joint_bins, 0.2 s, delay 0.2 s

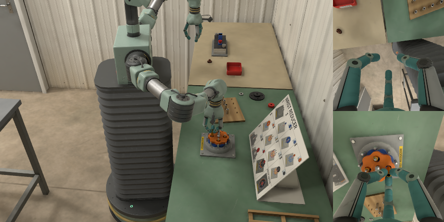R joints 92 65 -104 123 -124 96 72, 391 -321 962, -2 -1 -100, -73 69 1, 6, tips 0 -11 146, 10 6 147, -10 6 147. L joints 142 52 -118 125 -90 104 -46, 355 250 1196, 0 0 -100, 22 -97 0, 45, tips 0 31 147, 27 -15 147, -27 -15 147. Torso joints 429. Base. Camera 169 -1532 1965, 0 81 -59, 100 -3 -4

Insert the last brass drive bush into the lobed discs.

126 128 128 128 127 126 129 0 128 128 128 128 128 128 128 128 128 128 128 128 128 128 128 128 81 128 128 128 128 128 128 128 128 128 128 128 128 128
